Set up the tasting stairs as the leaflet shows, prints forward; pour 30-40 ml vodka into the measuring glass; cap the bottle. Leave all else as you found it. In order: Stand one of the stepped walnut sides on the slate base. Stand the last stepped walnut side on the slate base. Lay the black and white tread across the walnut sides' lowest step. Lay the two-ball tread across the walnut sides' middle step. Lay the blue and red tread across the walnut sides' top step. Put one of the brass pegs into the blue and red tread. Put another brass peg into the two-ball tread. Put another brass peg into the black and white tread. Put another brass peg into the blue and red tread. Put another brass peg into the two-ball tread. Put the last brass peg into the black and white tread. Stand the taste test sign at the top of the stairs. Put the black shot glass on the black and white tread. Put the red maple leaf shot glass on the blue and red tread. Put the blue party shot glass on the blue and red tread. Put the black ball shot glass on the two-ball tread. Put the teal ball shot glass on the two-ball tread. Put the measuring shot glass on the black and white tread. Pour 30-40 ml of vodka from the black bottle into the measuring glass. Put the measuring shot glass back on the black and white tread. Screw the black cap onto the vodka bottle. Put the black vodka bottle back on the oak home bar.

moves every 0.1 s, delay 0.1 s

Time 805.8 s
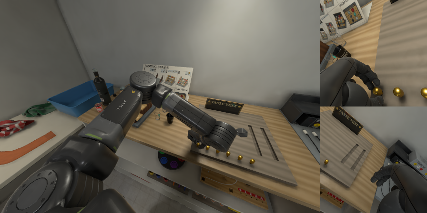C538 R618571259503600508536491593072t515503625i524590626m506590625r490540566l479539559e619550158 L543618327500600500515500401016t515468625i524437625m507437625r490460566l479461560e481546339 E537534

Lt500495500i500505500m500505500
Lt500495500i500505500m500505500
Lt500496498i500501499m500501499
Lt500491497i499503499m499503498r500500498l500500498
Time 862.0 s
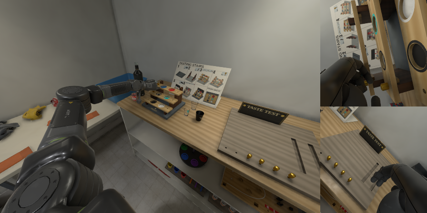C538 R618571259503600508536491593072t515503625i524590626m506590625r490540566l479539559e619550158 L481597436496554584400505492014t517473607i517432608m507456574r490460566l478460559e417555333 E537534

L495479488
L496481488
L497488493
L499495497
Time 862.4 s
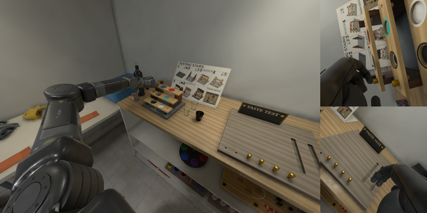C538 R618571259503600508536491593072t515503625i524590626m506590625r490540566l479539559e619550158 L479590432496553584400505492014t517473607i517432608m507456574r490460566l478460559e412552330 E537534

hold
L501499500
L501496500
L501484499
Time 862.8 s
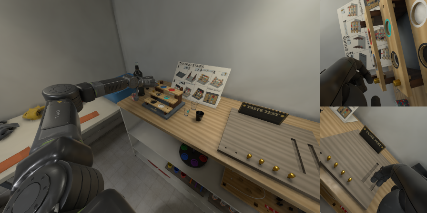C538 R618571259503600508536491593072t515503625i524590626m506590625r490540566l479539559e619550158 L479589432496554584400505492014t517473607i517432608m507456574r490460566l478460559e411552329 E537534

L500473499
L500478499
hold
L500498500
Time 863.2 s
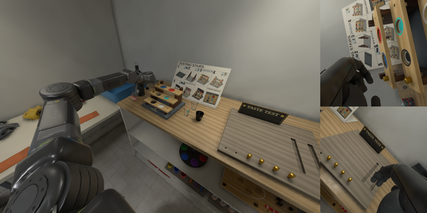C538 R618571259503600508536491593072t515503625i524590626m506590625r490540566l479539559e619550158 L479582432496554584400505492014t517473607i517432608m507456574r490460566l478460559e411550329 E537534

hold
B500500499
B500496490
B501489473
B502482455
